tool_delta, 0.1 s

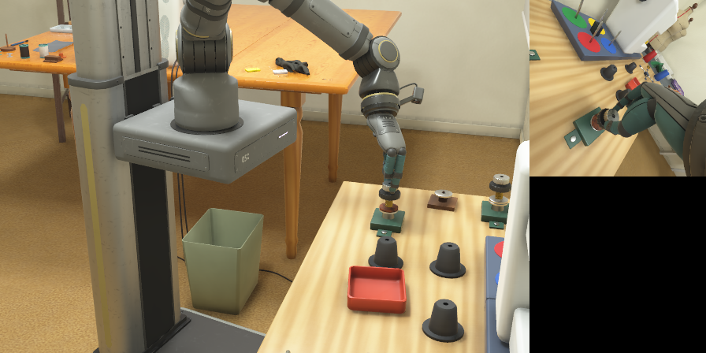R 210 467 1099, 0 100 0, 7 0 -100, 11, tips 12 22 104, 13 55 105, 6 38 52. Base. Camera 544, 0 38 92, 100 0 0

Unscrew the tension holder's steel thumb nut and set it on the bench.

R500500499500500430489t503516495i502485495m500500501 B500500500
